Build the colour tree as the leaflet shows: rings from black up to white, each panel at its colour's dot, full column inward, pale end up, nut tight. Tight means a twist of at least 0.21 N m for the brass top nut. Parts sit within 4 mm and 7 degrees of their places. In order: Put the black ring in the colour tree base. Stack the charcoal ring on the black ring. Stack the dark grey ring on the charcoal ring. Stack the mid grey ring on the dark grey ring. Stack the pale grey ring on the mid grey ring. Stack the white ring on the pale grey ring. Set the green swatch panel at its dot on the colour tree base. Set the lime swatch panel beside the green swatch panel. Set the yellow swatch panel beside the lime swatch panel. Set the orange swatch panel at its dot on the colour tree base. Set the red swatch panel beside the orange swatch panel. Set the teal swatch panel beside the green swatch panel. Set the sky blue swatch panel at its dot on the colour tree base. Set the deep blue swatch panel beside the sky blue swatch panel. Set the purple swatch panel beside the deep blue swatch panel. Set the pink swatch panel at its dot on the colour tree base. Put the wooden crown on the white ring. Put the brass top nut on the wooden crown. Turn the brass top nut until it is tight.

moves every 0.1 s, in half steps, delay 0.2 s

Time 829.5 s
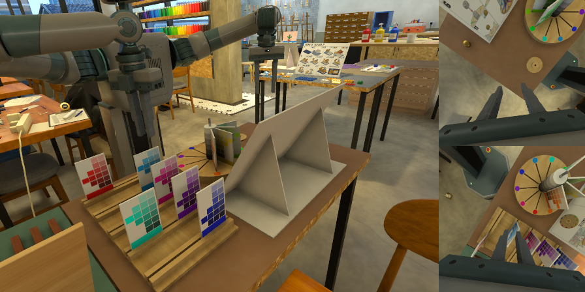C525 R440561407501600500593499462021e360498376 L540560503500600500400500499052e551490588

R375500455500542502500
R403504465500532502500
R429510476500524502500
R458516485
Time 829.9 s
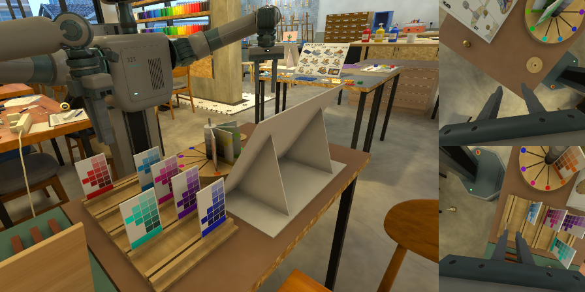C525 R416561398501600500579499439021e333504380 L540560503500600500400500499052e551490587

R478518493
R490514498
R496510500
hold
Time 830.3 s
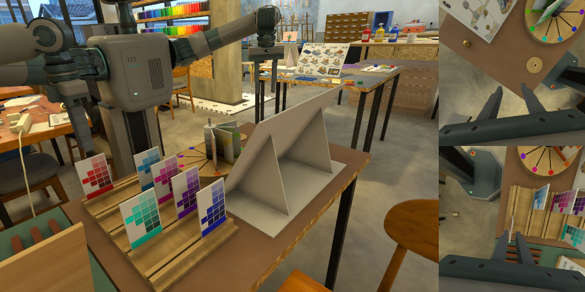C525 R407564395501600500572500431021e324508383 L540560503500600500400500499052e551490587

hold
R500498502500502500500
hold
hold
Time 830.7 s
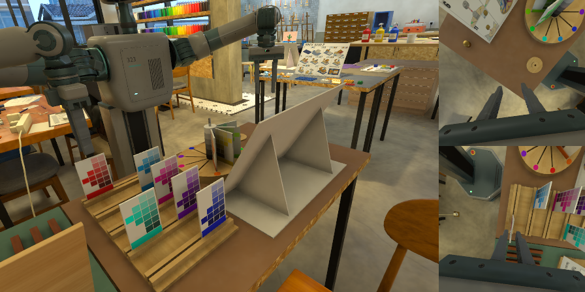C525 R407565394500600500572500431021e323509383 L540560503500600500400500499052e551490587

hold
R498508502
R498520502
R498534502
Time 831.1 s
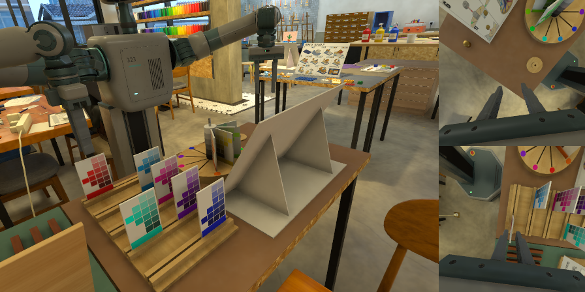C525 R407565395500600500571500430021e323509383 L540560503500600500400500499052e551490587

R498542504
R498542504e498506500
R498538502e498506500
R500528502
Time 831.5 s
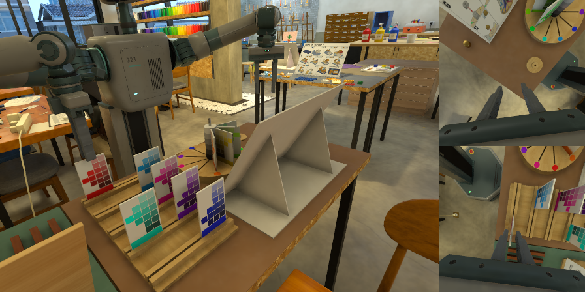C525 R407571395500600500571500430021e323511383 L540560503500600500400500499052e551490587

R500518502
R500508502
hold
hold
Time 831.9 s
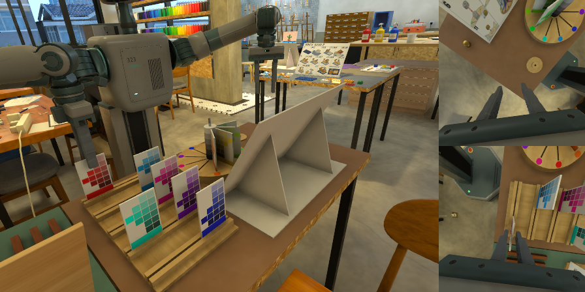C525 R407575395500600500571500430021e323511383 L540560503500600500400500499052e551490587

R498498502500500500479
hold
hold
hold
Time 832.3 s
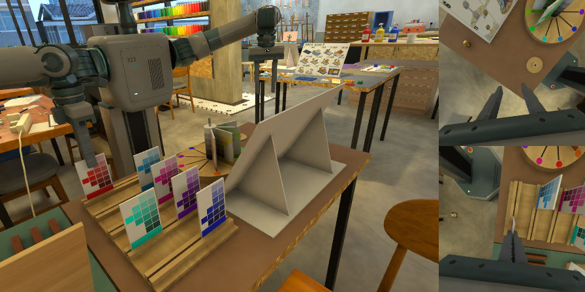C525 R407576395500600500571500430003e323512383 L540560503500600500400500499052e551490587

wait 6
R500498502
hold
hold
R500490504
R500478504
R502444504
R508410506
R528374513500496500500
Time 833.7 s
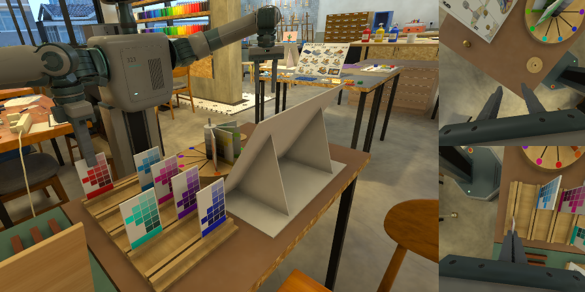C525 R407575395500600500571500430003e323511383 L540560503500600500400500499052e551490587

R553354527500494500500e574426482
R587352542500488500500e613404479
R618364557500484500500e646396480
R640398568500482500500e668404485
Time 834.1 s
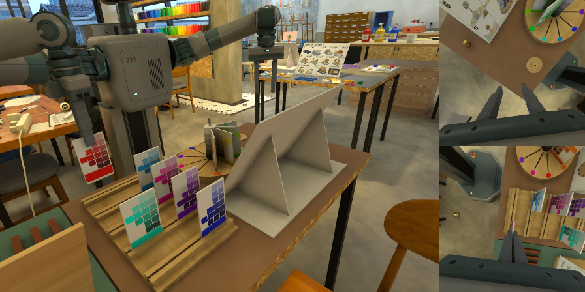C525 R411557396501600500572500431003e328505382 L539560503500600500400500499052e551490587

R654434574500480500500e678420493
R658466574500480500500e680440501
R660486574500480498500e678456511
R658496570500480498500e673468519
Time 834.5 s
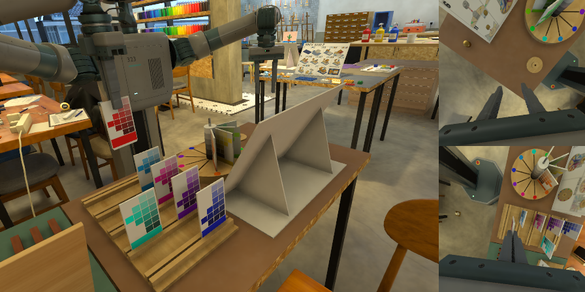C525 R432539406500600500579500438003e353488379 L540560503500600500400500499052e551490587

R654500566500480496500
R640500560500480498500
R621504553500484498500
R591518541500486498500
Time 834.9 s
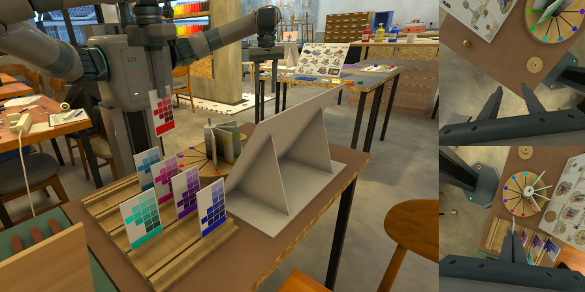C525 R458537417499600500585501448003e382481382 L540560503500600500400500499052e551490587

R563538528
R534572515e538534499
R516600508500498498500
R506620508
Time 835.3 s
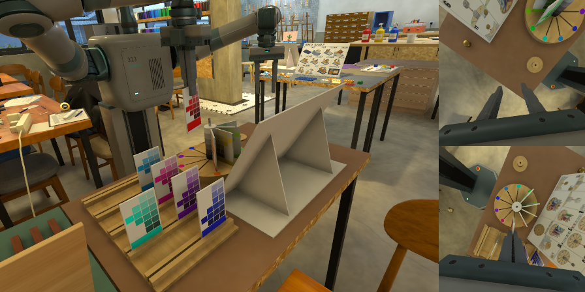C525 R476540425499600500589501455003e401482386 L540560503500600500400500499052e551490587

R502620510
R500604508
R498582506
R498554502500500498500
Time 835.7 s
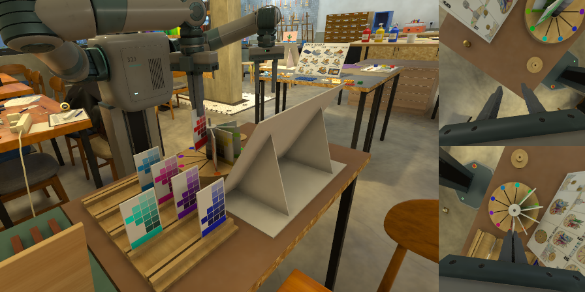C525 R478557426499600500590501456003e405490384 L540560503500600500400500499052e551490587

R496530500
R498512500
hold
hold
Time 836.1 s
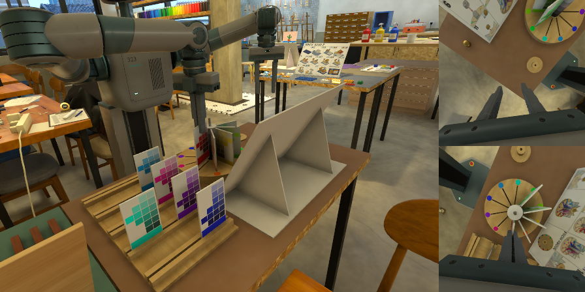C525 R479569427500600500590500456003e406497383 L540560503500600500400500499052e551490588

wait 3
R496498500
R496498498
hold
R496498498
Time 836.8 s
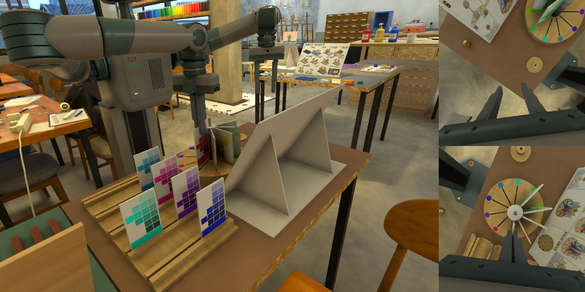C525 R478569427500600500590500456003e406497383 L540560503500600500400500499052e551490587

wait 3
R498500500
R496502500
R496506500
R496508500
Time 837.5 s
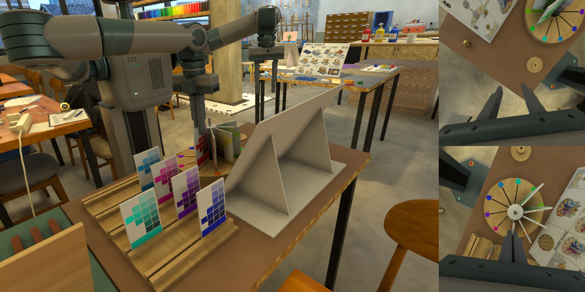C525 R478569427500600500590500456003e405497383 L540560503500600500400500499052e551490587

R498510500
R498510500e502502500
R498510500
R498510500
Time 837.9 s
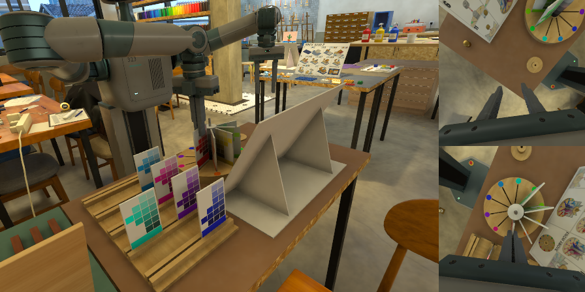C525 R478571426500600500590500456003e405498382 L540560503500600500400500499052e551490587

R498512500
R498512500
R496512500
R496510500
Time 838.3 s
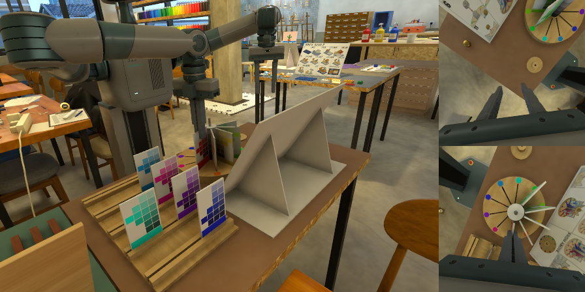C525 R478573427500600500590500456003e406498383 L540560503500600500400500499052e551490587

R496508500
hold
R498502500
hold
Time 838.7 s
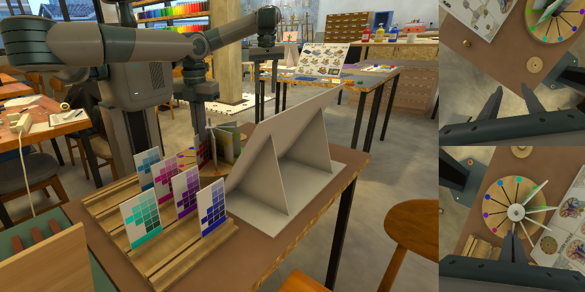C525 R478575427500600500590500456003e405500382 L540560503500600500400500499052e551490587

hold
hold
R498498500500500500515
hold
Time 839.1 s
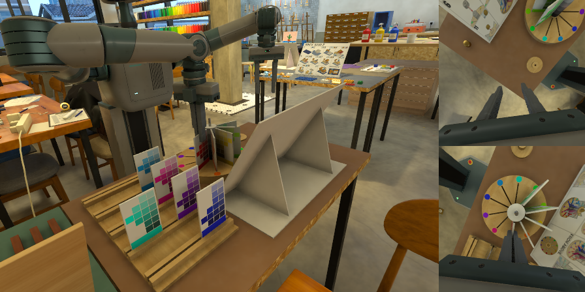C525 R478575427500600500590500456003e406500382 L540560503500600500400500499052e551490587

hold
hold
R498494500
R496486500
R496464496
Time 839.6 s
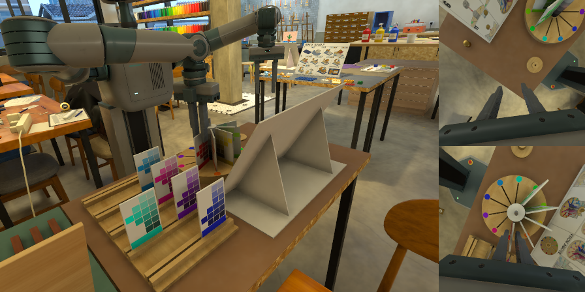C525 R478575426500600500590500456018e406500382 L540560503500600500400500499052e551490587

R492438488500502500500
R485426466500504500500
R476432439500508500500
R465450405500512500500
